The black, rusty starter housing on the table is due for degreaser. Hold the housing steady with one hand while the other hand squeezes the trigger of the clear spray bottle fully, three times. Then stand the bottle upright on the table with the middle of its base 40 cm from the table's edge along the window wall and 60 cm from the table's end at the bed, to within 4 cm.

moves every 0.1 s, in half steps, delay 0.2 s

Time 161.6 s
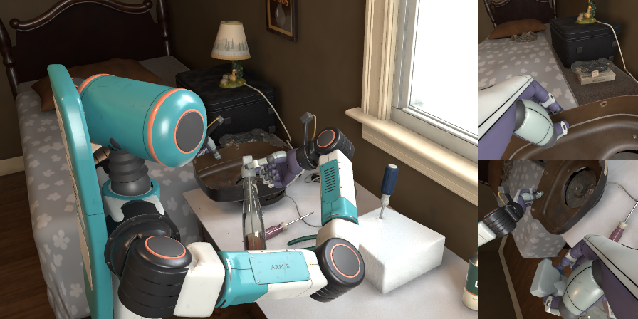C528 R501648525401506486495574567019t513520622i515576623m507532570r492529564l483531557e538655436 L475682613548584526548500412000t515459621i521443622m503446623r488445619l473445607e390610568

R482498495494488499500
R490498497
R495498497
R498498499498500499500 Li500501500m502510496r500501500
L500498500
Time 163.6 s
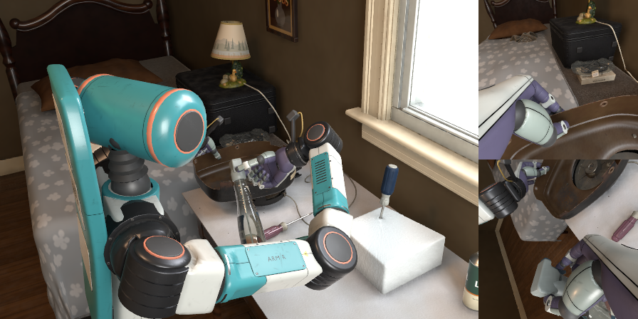C528 R496648523404505473487578562018t513521622i515576623m507532570r492529565l483531557e536653442 L475682613548584526548500412000t515459622i521443622m504446624r487445619l472446607e390610568

Rt510537484i507459486m500500499l501500500
Rm500500498
Rl501501500
hold
hold
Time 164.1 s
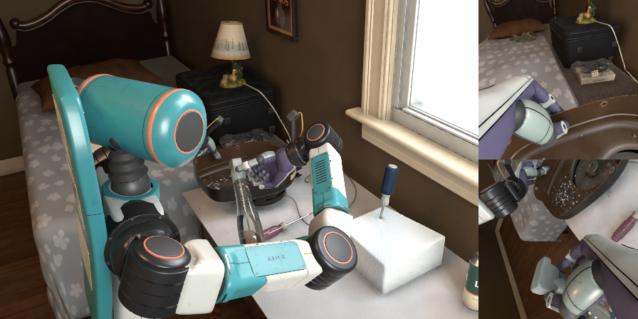C528 R496648523404505473487578562013t514524621i515573623m507532571r492529565l483530557e536653442 L475681613548584526548500412000t515459622i521443622m504446624r487445619l472446607e390610568

R500498500
hold
hold
hold
Rt510530488i505468491m500500499l501500500
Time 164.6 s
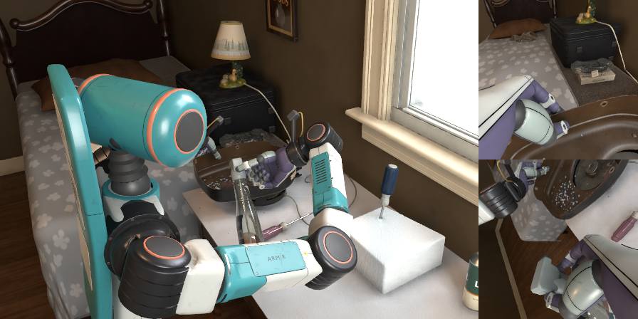C528 R496648523404505473487578562013t513524621i514572623m507532570r492529564l483531557e536653442 L475682613548584526548500412000t515459622i521443622m504446624r487445619l472446607e390610568

Rt509522493i503477495l500500499
Rt509515496i502483497
Rt508512497i501487498
Rt507509498i501489499l501500501
Rt506508498i501490499m500500501
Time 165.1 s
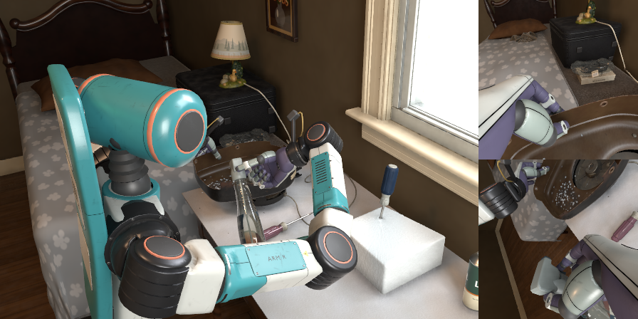C528 R496648523404505473487578562016t514522622i514575623m507532569r492529564l483531556e536653442 L475681613548584526548500412000t515459622i521443622m504446624r487445619l472446607e390610568

Rt505507499i501491500m500500502l501500502 Lr500501500
R500498500t504506499i500491499m500500503r499500501l501500503 L500498500
Rt505505499i500491499m500501504r499500502l501500504
R498498499i500492499m500501505r499501503l501500505
Rt506505499m500501505r500501503l501500505
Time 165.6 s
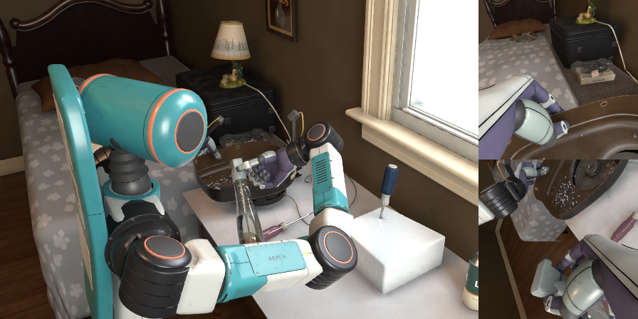C528 R496648523404505473487578562019t512520622i515577623m507532571r492529565l483531557e536653442 L475681613548584526548500412000t515459622i521443622m504446624r487445620l472446607e390610568

R496498498i500493500m500501505r500500503l500500505 L498498499
Rr500500502 L496498498
Rm500501503r500500501l500501503 L496498498
Rt510517497i501481498 L500498500
Rt511530490i503467492m500500499r500500499l501500500 L502498501
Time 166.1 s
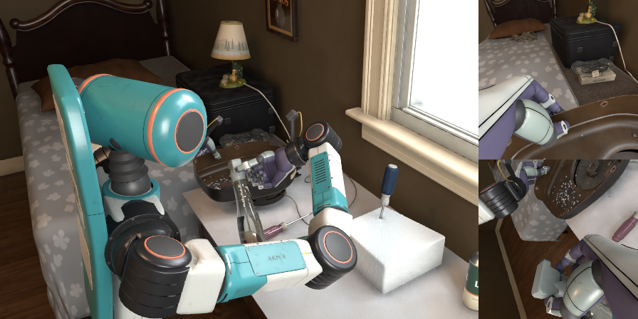C528 R495648523404506473487578562020t510520622i516577623m507534578r492530571l482531563e536653442 L474681613548584526548500412000t516460622i521443622m504446624r487446620l472446607e389609568

Rt512541483i506456485m500499496r500499496l501500498
Rl501500496
R498498499t511540482i507459485m500499496r500499496
R497498501m500499496r500499496l501500497
Rm500499496r500500496l501500497 L499498497
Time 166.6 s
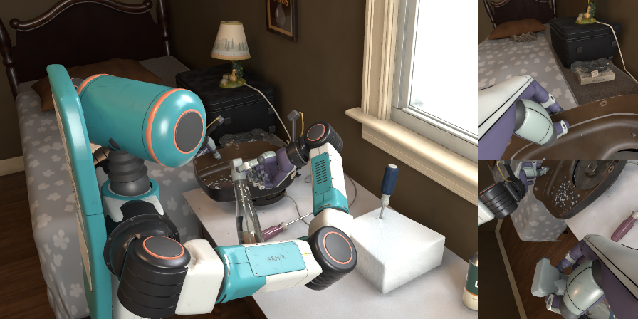C528 R496648523404505474488578562014t512523621i515572623m507533576r492529568l483531561e536653442 L475681613548584526548500412000t515459622i521443622m504446624r487445620l472446607e390610568

Rt512538483i506461486m500500496
R500498500t512530488i504469491m500500497r499500497l501500498 L500498500
Rt511522493i502478495
Rt511516496i501484497
Rt508513497i499487498
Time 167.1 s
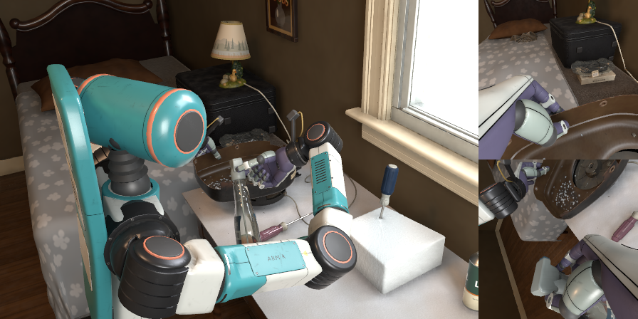C528 R496648523404505473487578562014t513524622i517572623m507533570r492529564l483531557e536653442 L475681613548584526548500412000t515459622i521443622m504446624r487445620l472446607e390610568

Rt507510498i499488498
Rt505509498i499488499r500501499l501500501
Rt504508498i500489499m500500502r500501500l501500502
Rt505508499i501490500m500500503r500501501l501500503
Rt506507499m500500505r499501503l501500504
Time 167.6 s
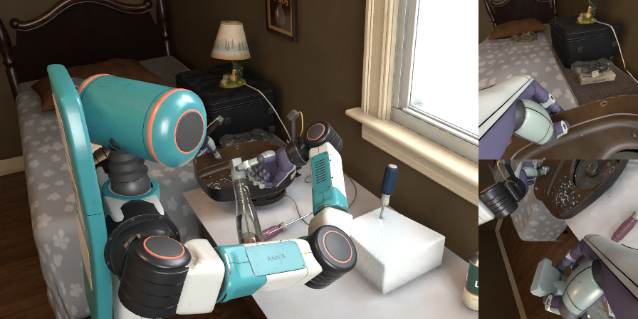C528 R496648523404506473487578562019t512521622i514577623m507533570r492529564l483531556e536653442 L474681613548584526548500412000t515459622i521443622m504446624r487445620l472446607e390610568

Rt506507499i500490499m500501505r499500503l501500505
Ri500491499m500501505r499500503
Rm499501504r500500503l500501504
Rt507507499i500492499m499501503
Rm500501503r500501501l501501503 L499498497
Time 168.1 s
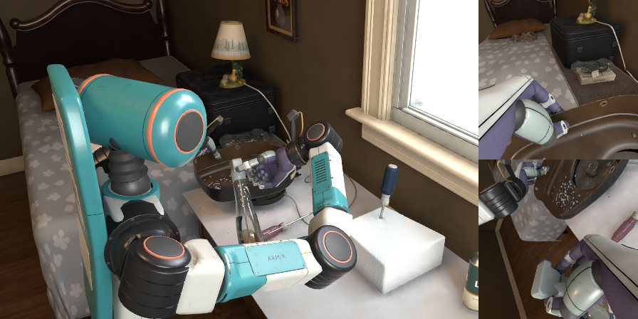C528 R496648523404505473487578562020t510519622i515576623m507533576r492529569l483530561e536653442 L474681613548584526548500412000t515459622i521443622m504446624r487445620l472446607e390610568

Ri499493499r500501501
Rt510517497i501484498l501500502
Rt511530490i503470493m500500499r500500499l501500500
Rt512543482i506457485m500499496r500499496l501500498
Rt511542481i506457484l501500496 L500498500
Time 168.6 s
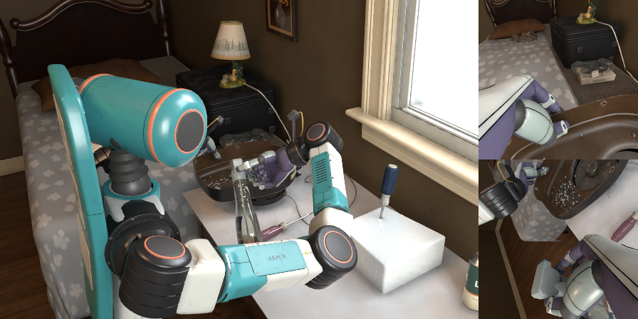C528 R496648523404505473487578562019t511520622i516575623m507534580r492530572l483531564e536653442 L475681613548584526548500412000t515459622i521443622m504446624r487445620l472446607e390610568

Rm500499496r499499496
Rt513541481m500499496r499499496l501500497 L499498497
R496498498m500499496r500499496l500500497 L497498496
Rt513540481m500499496r500500496 Lt501490496m501510495
Rt513539482i506460485m500500497
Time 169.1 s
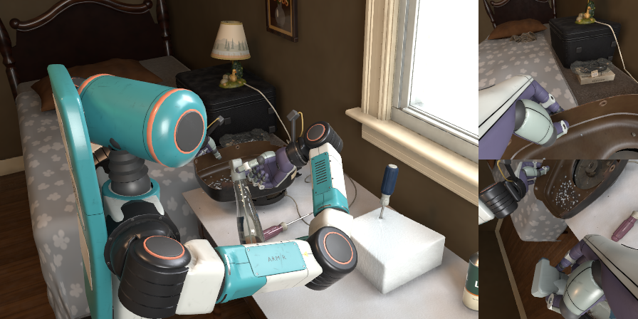C528 R496648522404506474488578562013t511524622i516572623m507533574r492529567l483531559e536653442 L475681613548584526548500412000t515459622i521443622m504446624r487445620l472446607e390609568

R504498497500500500500t513532487i504468490m500500497r500500497l501500499 L497498501t501491497m501509496
R509496491503502499500t512526491i503474494 Lt501492497
R521496479511508497500t511522493i501479495 L497498501i500499500r501502499
R533496468518514496500t509518495i499481496 L500498500m500507496
R544496458524518497500t509516496i499483497 L502498501
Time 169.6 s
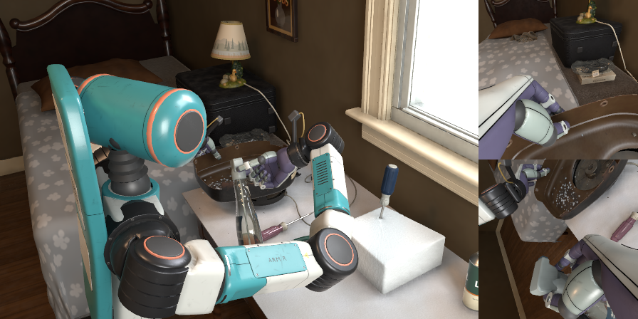C528 R497648522404507475488576564014t514523622i518573623m507532570r492528564l483531557e536653441 L474681613548584526548500412000t516460623i521443622m505447624r487446619l472446607e390609568

R548496454526520498500t507514497i500483498e519530415
R549496452529520498500t504515496i501484498e513530414 Lr500501500
R549494452529520498500t503514496i501484498e505532416
R549494452529520498500t505513497i502485498 Lr500501500
R550496450529520498500t505513497
